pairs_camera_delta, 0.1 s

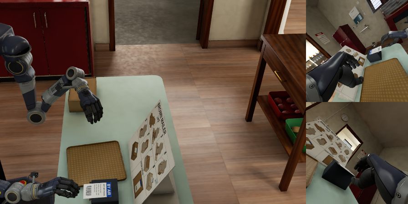R -320 367 1526, 87 44 25, 50 -72 -48, 26, tips 15 27 124, 21 67 125, 4 67 125, -13 68 121, -28 70 109. L -286 82 1720, 19 96 21, -49 -9 87, 36, tips 15 -22 125, 21 -72 125, 4 -73 125, -13 -73 122, -27 -75 109. Base. Camera 2054, 4 -80 -60

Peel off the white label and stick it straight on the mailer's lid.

R: position x=+4 y=+0 z=+1 rotation rx=-0.1 ry=+0.0 rz=+0.0 grip=+1 thumb thumb_x=+0 thumb_y=+0 thumb_z=+0 index index_x=+0 index_y=+0 index_z=+0 middle middle_x=+0 middle_y=+0 middle_z=+0 ring ring_x=+0 ring_y=+1 ring_z=+0 little little_x=+0 little_y=+1 little_z=+0 | L: position x=+0 y=+0 z=+0 grip=-1 thumb thumb_x=+0 thumb_y=+0 thumb_z=+0 middle middle_x=+0 middle_y=+1 middle_z=+0 ring ring_x=+0 ring_y=+0 ring_z=+0 little little_x=+0 little_y=+0 little_z=+0 | base forward=+0 left=+0 turn_left=+0.0
